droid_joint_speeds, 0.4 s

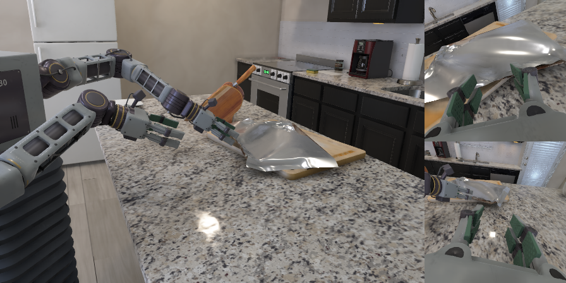R joints 69 15 -76 114 -158 60 67, 526 227 168, 65 66 -39, 65 -74 -18, 57. L joints 26 94 -39 122 -153 57 85, 589 541 80, 74 41 -54, 49 -87 0, 70. Torso joints 322. Camera 986 -602 476, -36 87 -33, 92 38 1

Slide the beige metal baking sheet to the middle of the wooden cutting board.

[0.00, 0.00, 0.00, -0.01, 0.00, 0.00, 0.00, 0.49, 0.24, 0.46, -0.01, 0.42, 0.36, 0.07, 0.08, 0.37, 0.001]
